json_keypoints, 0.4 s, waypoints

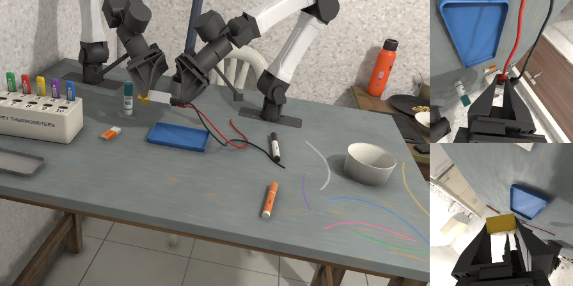R 327 -19 111, 43 68 -60, -75 -9 -65, 50. L 301 80 106, 61 -52 -60, 75 13 64, 17. Camera 1227 308 550, -86 -13 -50, -21 97 12
{"right": {"points": [274.5, -100.5, 182.2, 352.7, -16.2, 133.3, 300.4, -22.7, 87.9]}, "left": {"points": [228.4, 142.0, 178.6, 315.2, 82.5, 118.0, 287.5, 77.7, 94.3]}}

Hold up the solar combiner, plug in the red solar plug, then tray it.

{"right": {"points": [275.0, -99.5, 183.8, 349.0, -15.6, 131.1, 304.3, -21.7, 92.2]}, "left": {"points": [229.1, 139.5, 179.7, 311.7, 79.1, 115.6, 291.5, 75.9, 98.3]}}
